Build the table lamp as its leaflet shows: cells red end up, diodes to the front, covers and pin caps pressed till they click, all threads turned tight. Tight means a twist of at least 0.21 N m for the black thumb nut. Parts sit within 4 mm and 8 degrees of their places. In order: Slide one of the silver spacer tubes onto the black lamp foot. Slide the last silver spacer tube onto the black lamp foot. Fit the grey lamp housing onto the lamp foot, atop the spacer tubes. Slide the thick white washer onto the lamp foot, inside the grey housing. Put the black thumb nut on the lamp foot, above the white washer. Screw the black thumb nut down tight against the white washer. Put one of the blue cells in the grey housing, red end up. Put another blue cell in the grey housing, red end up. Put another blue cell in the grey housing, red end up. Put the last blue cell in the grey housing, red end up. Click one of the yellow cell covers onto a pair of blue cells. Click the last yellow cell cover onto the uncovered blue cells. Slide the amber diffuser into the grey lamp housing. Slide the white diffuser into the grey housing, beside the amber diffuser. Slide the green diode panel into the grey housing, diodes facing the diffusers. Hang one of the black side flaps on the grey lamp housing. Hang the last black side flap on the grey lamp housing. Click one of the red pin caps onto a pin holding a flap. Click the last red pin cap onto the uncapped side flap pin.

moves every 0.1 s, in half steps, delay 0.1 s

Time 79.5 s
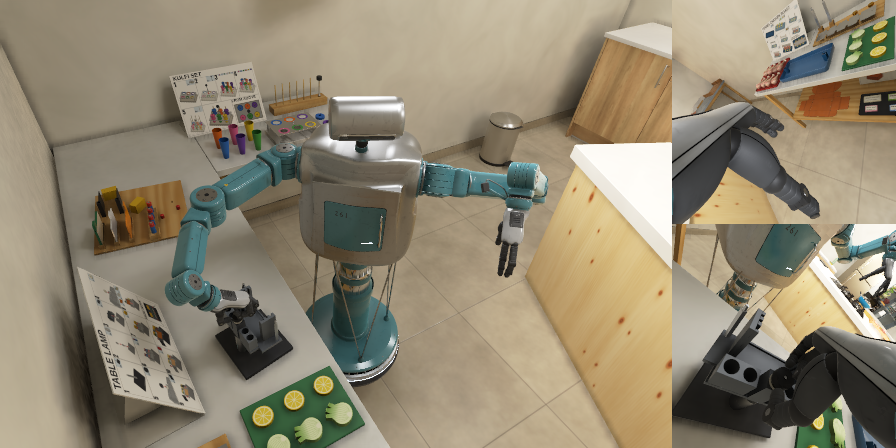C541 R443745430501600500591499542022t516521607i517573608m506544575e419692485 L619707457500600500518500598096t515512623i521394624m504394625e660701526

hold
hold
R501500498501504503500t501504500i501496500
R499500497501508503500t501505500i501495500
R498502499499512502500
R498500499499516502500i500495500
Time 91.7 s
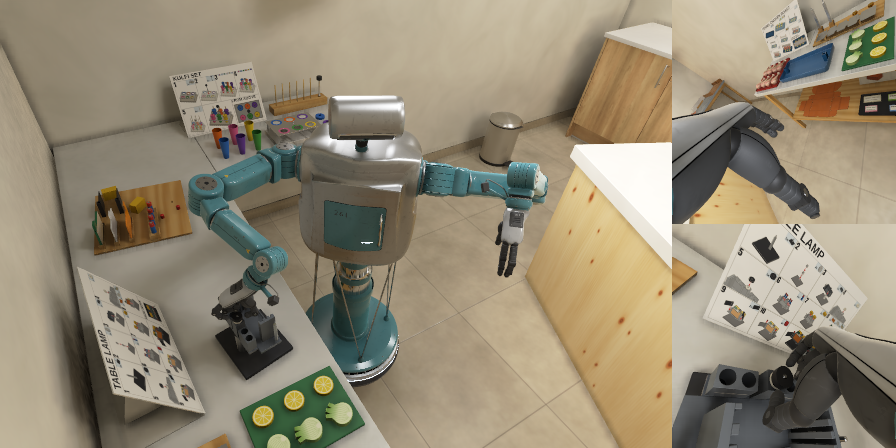C541 R442745431500600500401500486023t516520607i516574607m506543572e418683487 L619707457500600500518500598096t515512623i521394624m504394625e660701526

Rm500500503e503490499
hold
R500498500m500500501
hold
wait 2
R500486500i500501500
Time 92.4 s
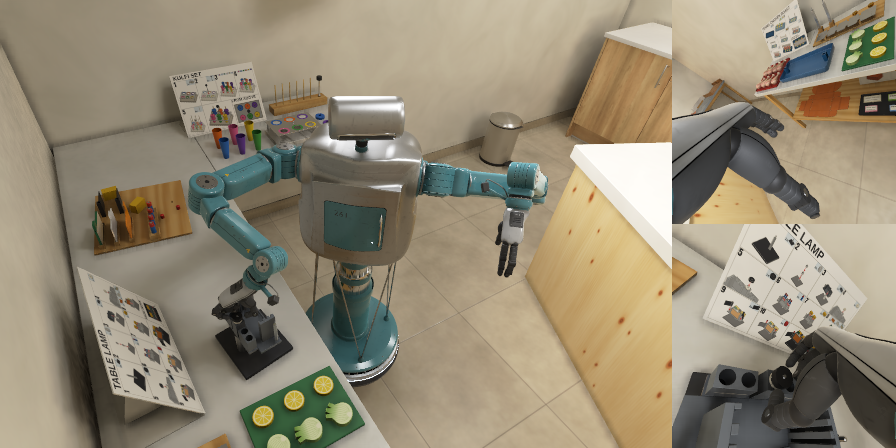C541 R442745431500600500401500486023t517520606i516574608m506543574e418682487 L619707457500600500518500598096t515512623i521394624m504394625e660701526

R500474500
R500470500e500478504
R499476502e503474503
R500494500e504484500
R500510500e506494496
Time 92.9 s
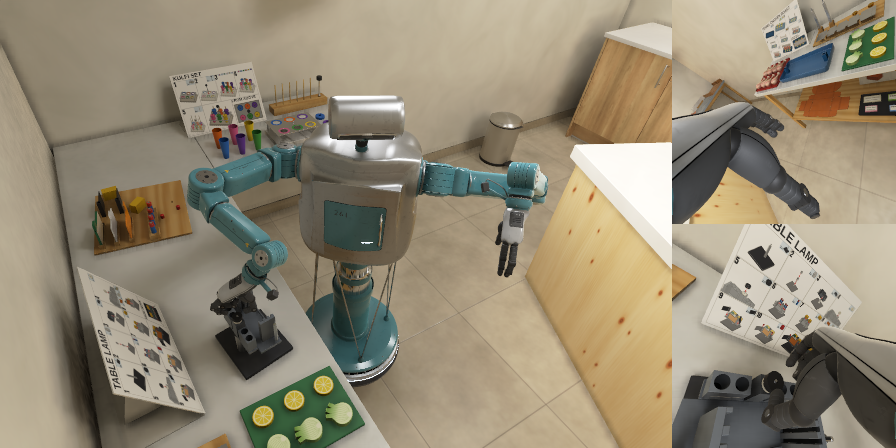C541 R442739431500600499401500486024t517520606i516574608m506543574e419678487 L619707457500600500518500598096t515512623i521394624m504394625e660701526

R500512500e503500497
Re503496499
hold
hold
R501500498
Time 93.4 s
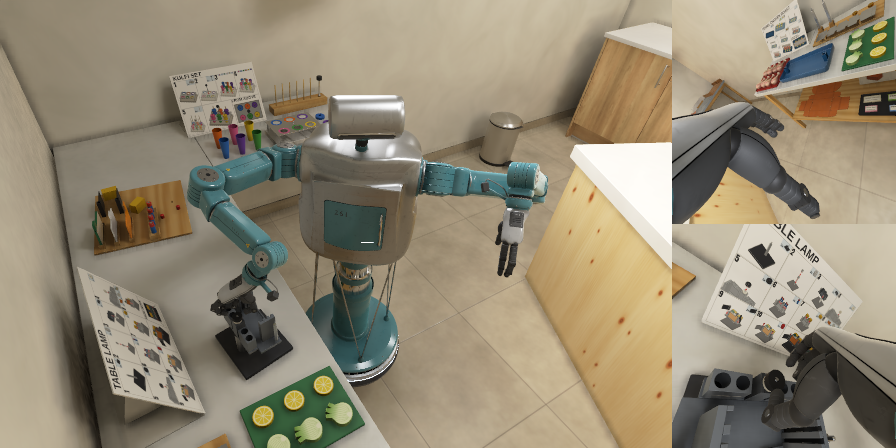C541 R442741431500600500401500486024t517520606i516574608m506543574e419677487 L619707457500600500518500598096t515512623i521394624m504394625e660701526

Rt500499501i500501502m500500501
Rt501495508i500507510m499501511
Rt501485516i501519516m498514534
Rt499475516i505526514m499537547
Rt498475509i507522506m501558538
Rt500481501i506509501m502545518
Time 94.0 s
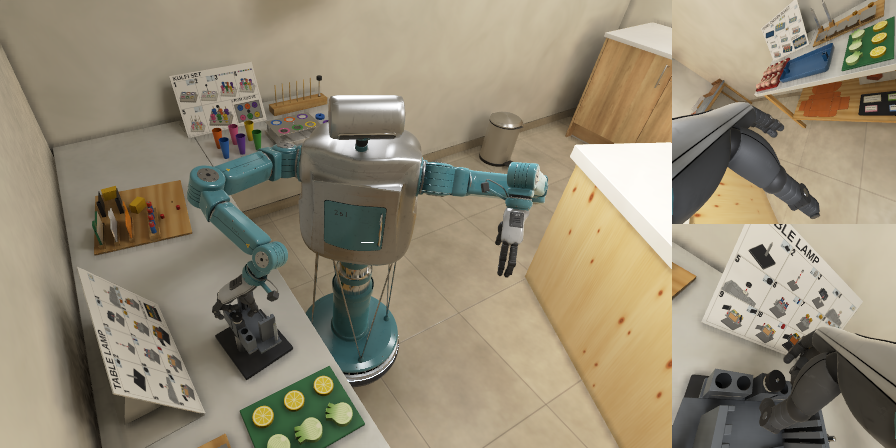C541 R442741431500600500401500486065t517501624i519598625m505564616e419677487 L619707457500600500518500598096t515512623i521394624m504394625e660701526

Rt499491499i504504499m501527502
Rm500513500
Rm500508500
Ri500501500
hold
